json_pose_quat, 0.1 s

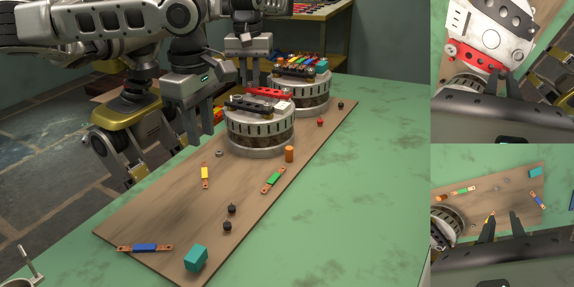R 510 -291 1033, 0 0 -100, 3 -100 0, 31. L 403 35 989, 0 0 -100, -96 -30 0, 18. Base. Camera 890 -689 1338, -56 64 -52, 79 61 -10
{"right": {"position": [0.510, -0.291, 1.033], "rotation": [0.001, -1.000, -0.015, 0.001], "gripper": 0.031}, "left": {"position": [0.403, 0.035, 0.989], "rotation": [0.001, -0.805, 0.593, 0.001], "gripper": 0.018}, "base": [0.000, 0.000, 0.000]}

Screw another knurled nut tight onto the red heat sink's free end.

{"right": {"position": [0.510, -0.290, 1.033]}, "left": {"position": [0.403, 0.035, 0.990], "rotation": [0.001, -0.806, 0.592, 0.001], "gripper": 0.028}}
